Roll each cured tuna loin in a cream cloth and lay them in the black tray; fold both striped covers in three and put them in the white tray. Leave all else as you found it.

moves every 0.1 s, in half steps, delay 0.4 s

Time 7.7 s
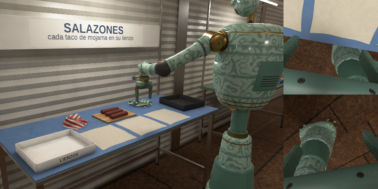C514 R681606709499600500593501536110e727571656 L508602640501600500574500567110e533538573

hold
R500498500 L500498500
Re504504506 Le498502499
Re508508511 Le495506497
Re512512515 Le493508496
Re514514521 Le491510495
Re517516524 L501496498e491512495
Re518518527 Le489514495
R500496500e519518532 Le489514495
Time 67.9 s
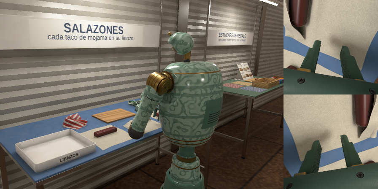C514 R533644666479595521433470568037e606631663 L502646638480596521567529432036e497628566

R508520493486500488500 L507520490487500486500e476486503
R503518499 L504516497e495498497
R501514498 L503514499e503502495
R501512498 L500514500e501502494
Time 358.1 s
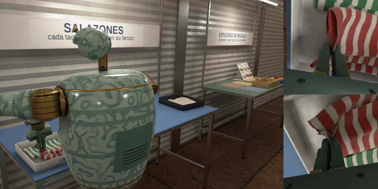C514 R413642560494600494428491431004e482617572 L378643527506600506572492569007e341563464

hold
hold
R502506501 L501506498
R503516499501500498500 L499514497497502501500
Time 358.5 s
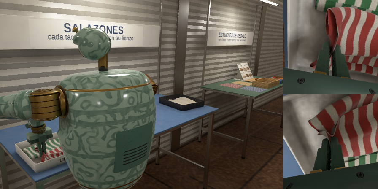C514 R413645560495600495428493431004e483619570 L378646527505600505572493569007e342565465

R503520499 L499520497
R503518499503500499500 L502520496499500502500
R503518499 L502518496
R504516497 L502516496499500502500
R503510499 L501510498
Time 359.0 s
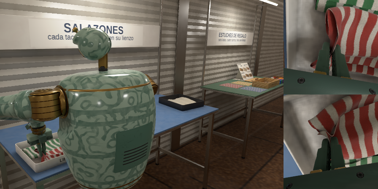C514 R413648560496600495428494431004e483620569 L378648527505600504573494568007e342566465

hold
hold
hold
R504500502500500500510 L499500497500500500506
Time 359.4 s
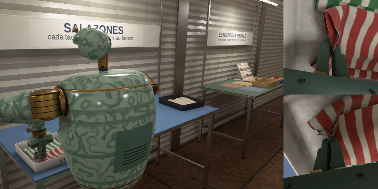C514 R414651560496600496428494431004e484621566 L378652526504600504573495569007e342569466

R505500503500500500513 L496500495500500500510
R506498505 L496498494
R506498505500500500509 L496498494500500500509
R504498505 L496500495
R505500503500500500508 L496500495500500500508
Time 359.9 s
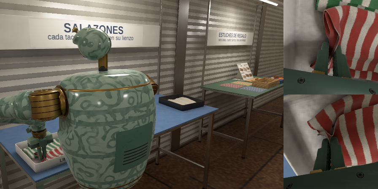C514 R414652560496600496428494431013e485622566 L378653526504600504572495569013e342569466

R505500503 L496498495
R505500503500500500508 L496498495500500500508
R506498505 L496500495
R506498505 L496500495
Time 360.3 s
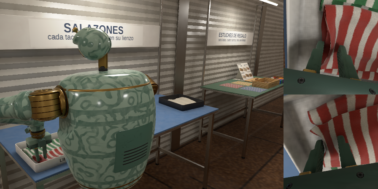C514 R415652561496600496428494431026e486622567 L377653525504600504573495569026e342569464

L497500496
L499498497
hold
hold
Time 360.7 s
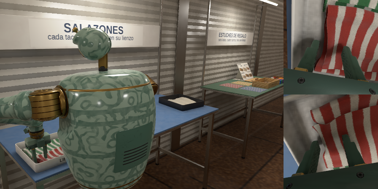C514 R416652562496600496428494431042e487622567 L376653524504600504573495569042e342569463

R500482500 L502484501
R500466500 L502466501
R500456500 L501454498
R501452498 L501452498
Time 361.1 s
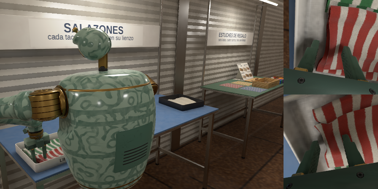C514 R417652562496600496428494431042e487622568 L375653523504600504573495569042e342568462

R501448498 L500448500
R500444500502500501517 L500444500498500499517
R498440504509500505500 L504440497495500497500
R498436508515500510526 L506436496490500493533
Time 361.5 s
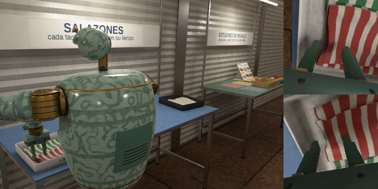C514 R417646562496600496428494431042e486619572 L376646523504600504573495569042e341565462

R498430513520500515500 L510430498488500492500
R497424514520502515517 L513424500486500493517
R498420517520502515500 L516420499486500493500
R499416520520500515516 L517416497488500494516
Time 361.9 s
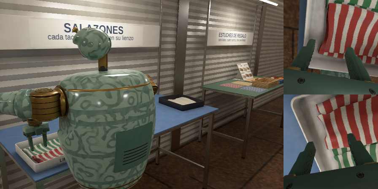C514 R416634563494600500428495431059e483612580 L376635523504600502572495569059e340558461

R498410521521500515500 L519410498488502494500
R499412520520500515500 L519410498488500492500
R501446512512500508500 L512444499492500494500
R500480504 L505480498
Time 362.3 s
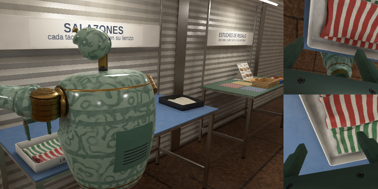C514 R416618566483598515427498431092e480600590 L378618523510599493572498569092e341547463

hold
hold
hold
hold
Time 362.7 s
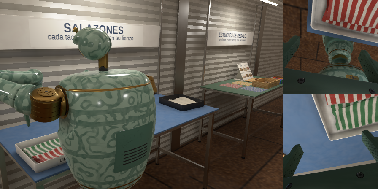C514 R416601570474593527427500431108e478584597 L381602523514598486573499569108e344536465

hold
L500500500
hold
hold
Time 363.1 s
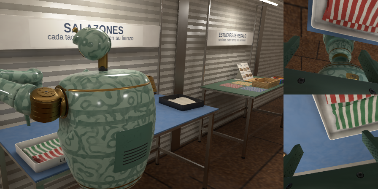C514 R416601570474593527427500431108e478584598 L381601523515598485573500569108e344536465

hold
hold
hold
hold
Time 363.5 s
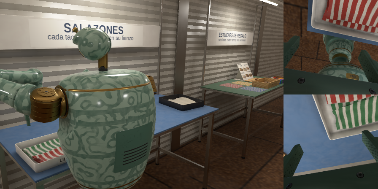C514 R416601570474593527427500431108e478584598 L381602523515598485573500569108e344536465

hold
hold
hold
hold
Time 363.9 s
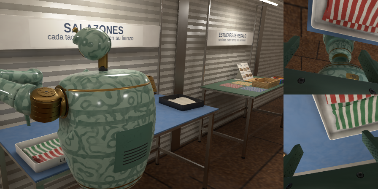C514 R416601570474593527427500431108e478584598 L381602523515598485573500569108e344536465

done
